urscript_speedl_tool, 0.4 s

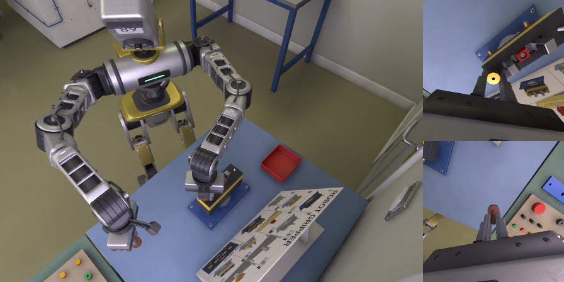R -213 771 229, 0 100 0, -1 0 -100, 11. L -17 830 377, 0 100 0, 100 0 -7, 26. Base. Camera 965, 0 81 58, 100 0 0

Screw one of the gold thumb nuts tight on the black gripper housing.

speedl(in_tool([0.000, 0.000, 0.000, 0.00, 0.00, 0.00]), a=5) # right
rq_move(241) # right
speedl(in_tool([0.001, 0.000, 0.000, 0.00, 0.00, -0.95]), a=5) # left
rq_move(160) # left
set_base([0.000, 0.000, 0.000])
